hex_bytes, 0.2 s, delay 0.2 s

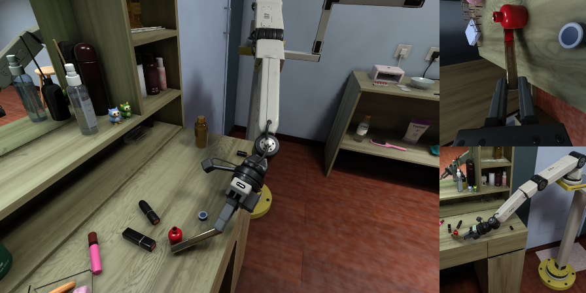R 14 378 284, -51 50 -69, 14 85 51, 14. Camera 425, 2 56 83, 100 -3 0

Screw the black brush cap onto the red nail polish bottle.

84284B7D383A86980CFF5
